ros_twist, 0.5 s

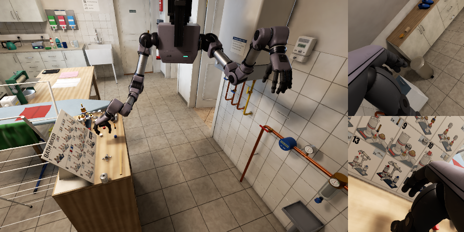R 462 -485 103, -1 -1 -100, 14 -99 1, 56, tips 15 11 124, 24 82 126, 5 82 126, -11 40 66, -27 38 59. L 592 425 530, 0 0 -100, -100 0 0, 96, tips 15 12 123, 26 -105 124, 5 -106 125, -16 -106 122, -40 -102 103. Base. Camera 1309 -18 831, -83 0 -57, -1 100 3

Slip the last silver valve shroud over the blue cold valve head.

right_twist: {linear: {x: 0.062, y: 0.120, z: -0.051}, angular: {x: 0.01, y: 0.00, z: 0.35}}
right_gripper: {position: 0.056}
right_thumb: {thumb_x: 0.000, thumb_y: 0.000, thumb_z: 0.000}
right_index: {index_x: 0.000, index_y: 0.000, index_z: 0.000}
right_middle: {middle_x: 0.000, middle_y: 0.000, middle_z: 0.000}
right_ring: {ring_x: 0.000, ring_y: 0.000, ring_z: 0.000}
right_little: {little_x: 0.000, little_y: 0.000, little_z: 0.000}
left_twist: {linear: {x: 0.000, y: 0.000, z: 0.000}, angular: {x: 0.00, y: 0.00, z: 0.00}}
left_gripper: {position: 0.096}
left_thumb: {thumb_x: 0.000, thumb_y: 0.000, thumb_z: 0.000}
left_index: {index_x: 0.000, index_y: 0.000, index_z: 0.000}
left_middle: {middle_x: 0.000, middle_y: 0.000, middle_z: 0.000}
left_ring: {ring_x: 0.000, ring_y: 0.000, ring_z: 0.000}
left_little: {little_x: 0.000, little_y: 0.000, little_z: 0.000}
cmd_vel: {linear: {x: 0.000, y: 0.000}, angular: {z: 0.000}}
